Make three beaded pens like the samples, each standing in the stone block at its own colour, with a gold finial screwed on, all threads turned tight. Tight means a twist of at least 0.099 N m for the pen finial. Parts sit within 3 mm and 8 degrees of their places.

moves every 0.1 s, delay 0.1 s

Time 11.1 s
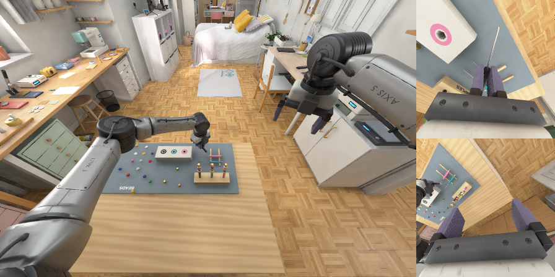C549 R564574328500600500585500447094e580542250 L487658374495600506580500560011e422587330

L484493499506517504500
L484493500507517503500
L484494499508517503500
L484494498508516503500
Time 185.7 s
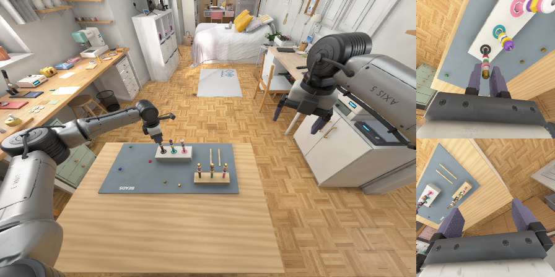C549 R564574328500600500585500447094e580543250 L436639369500600500545500411021e378584312

L500500500500500500479
hold
hold
hold
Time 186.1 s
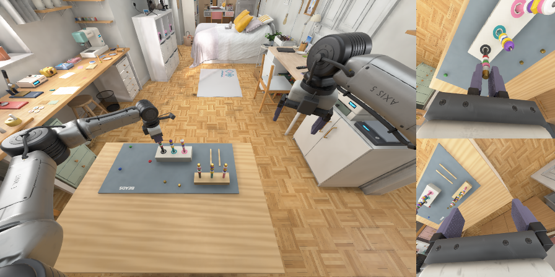C549 R564574328500600500585500447094e580543250 L436639369500600500545500411013e378584312

hold
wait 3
L500500500500523500500
L500500500500547500500e500496500
L500500500500555500500
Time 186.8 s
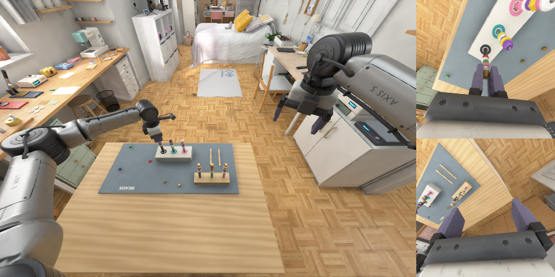C549 R564574328500600500585500447094e580542250 L436639369500600500522500403013e378583312

L500500500500555500500
L500500500500555500500
L500500500500555500500
L500500500500556500500
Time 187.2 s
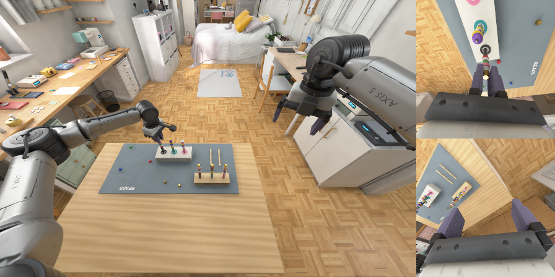C549 R564575328500600500585500447094e581543250 L436640369500600500443500418013e378584312

L500500500500556500500
L500500500500555500500e500498500
L500500500500555500500
L500500501500555500500
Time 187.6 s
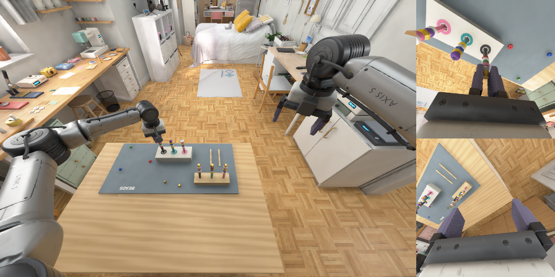C549 R564575328500600500585500447094e581542250 L436640369499600500401499487013e378584312

L500500500500556500500
L500500500500556500500e499496500
L500500500500555500500
L500499500500555500500
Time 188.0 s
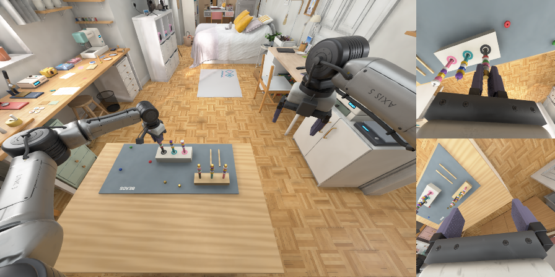C549 R562572327500600500585500448094e579540248 L433637367499600500423499564013e376580309

L500499500500556500500
L500500501500556500500
L500500501500555500500
L500500500500555500500
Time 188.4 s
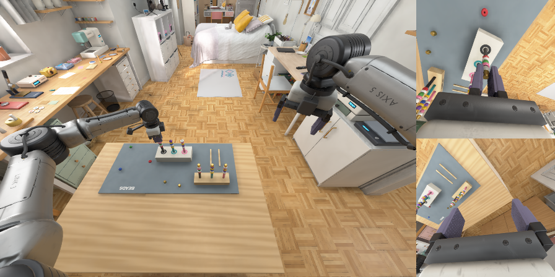C549 R564575328500600500585500447094e580543250 L435640369500600500497500600013e378583312

L500500500500555500500e500498500
L500500500500556500500
L500499500500555500500
L500499500500555500500
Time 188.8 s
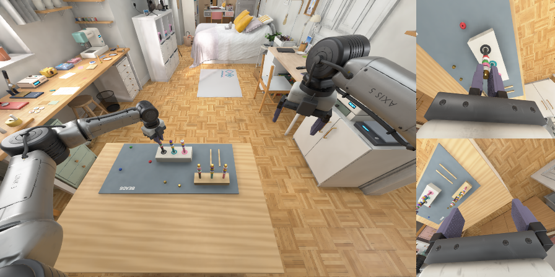C549 R562571327500600500585500448094e579539248 L433637367500600500571500570013e376580309

L500500500500556499500
L500500500500556500500e499496500
L500500500500555500500
L500499500500555500500
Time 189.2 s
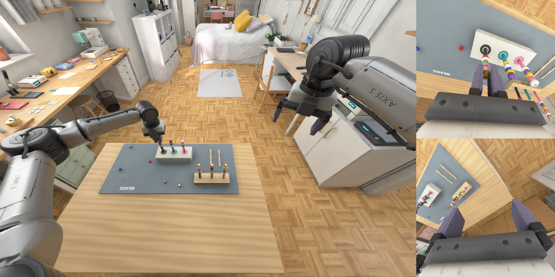C549 R562572327500600500585500448094e579540248 L433637367500600500600500494013e376579309

L500499500500552500510
L500499500500532500508
L500499500500512500500
L500500500
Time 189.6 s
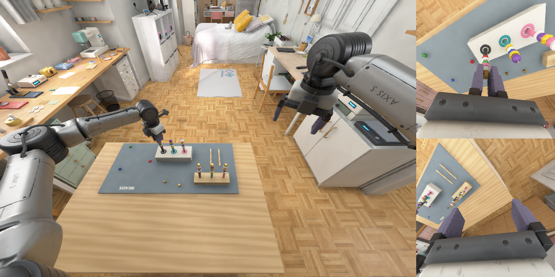C549 R564574328500600500585500447094e580542250 L436639369500600500579500439021e378582312

L500501500500496500500
L500500500500476500500
L500500500500456500500
L500500500500446500500e500498500
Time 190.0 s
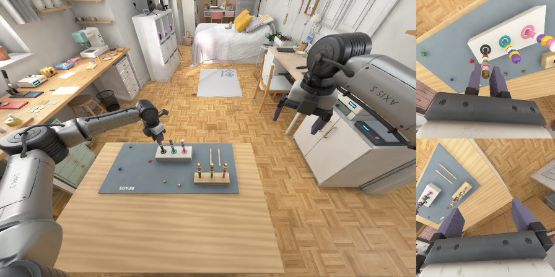C549 R564574328500600500585500447094e580543250 L436639369500600500591500458021e378583312

L500500500500444500500
L500500500500445500500
L500501500500445500500
L500500500500445500500
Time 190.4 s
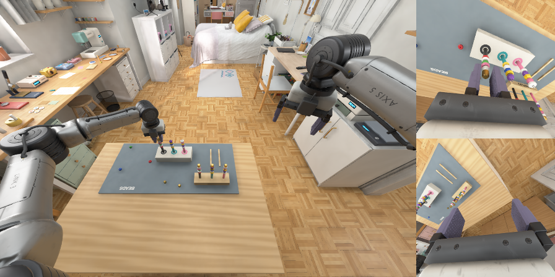C549 R564575328500600500585500447094e580543250 L436640369500600500592500539021e378583312

L500500500500445500500
L500500500500444500500e501498501
L500500500500444500500
L500499500500445500500
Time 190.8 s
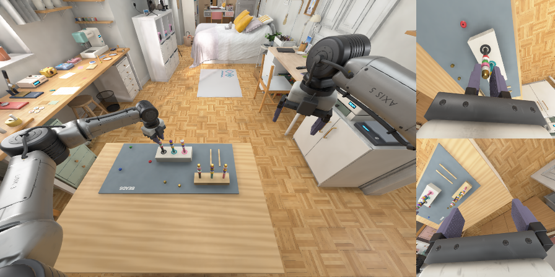C549 R564575328500600500585500447094e581542250 L436640369500600500533500594021e378583312

L500500500500445500500
L500500500500445500500
L500500500500444500500
L500500500500444500500e501499501
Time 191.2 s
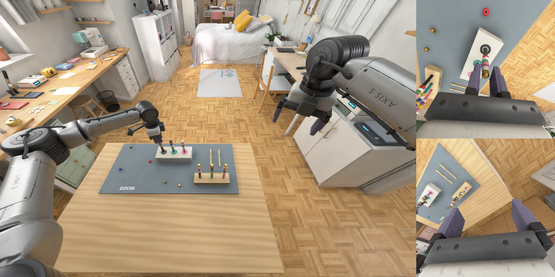C549 R562571327500600500585500448094e579539248 L433636367500600501452499588021e376580309

L500500500499444500500
L500500500500445500500
L500500500500445500500
L500500500500445500500e500499500
